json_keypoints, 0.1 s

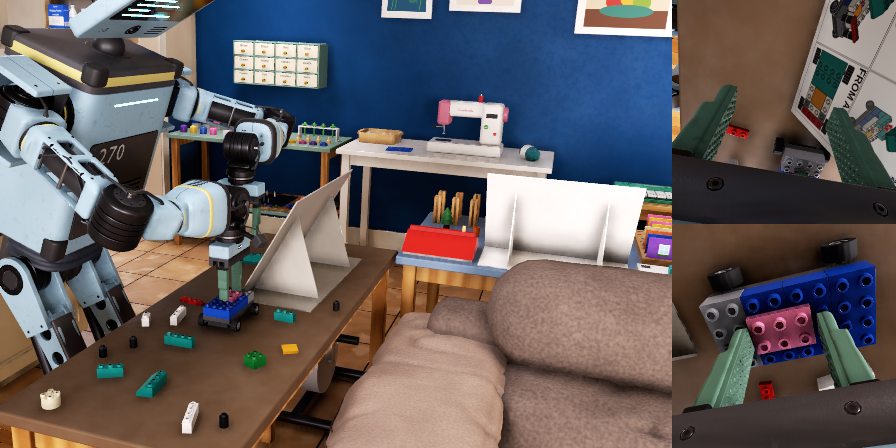R 395 -40 70, 1 0 -100, 0 -100 0, 50. L 330 147 157, -1 0 -100, 100 1 -1, 70. Base. Camera 1056 -1364 655, -29 92 -28, 95 31 4
{"right": {"points": [393.9, -39.8, 189.9, 394.6, -4.7, 69.9, 394.7, -75.1, 70.0]}, "left": {"points": [330.8, 147.6, 277.0, 375.2, 147.5, 156.7, 284.9, 147.0, 157.3]}, "base": [0.0, 0.0, 0.000]}

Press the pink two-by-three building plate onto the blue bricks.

{"right": {"points": [394.0, -39.4, 191.2, 394.8, -2.2, 71.0, 394.9, -77.6, 71.4]}, "left": {"points": [330.4, 147.8, 277.7, 375.0, 147.7, 157.5, 284.7, 147.2, 158.0]}, "base": [-0.1, 0.0, 0.000]}
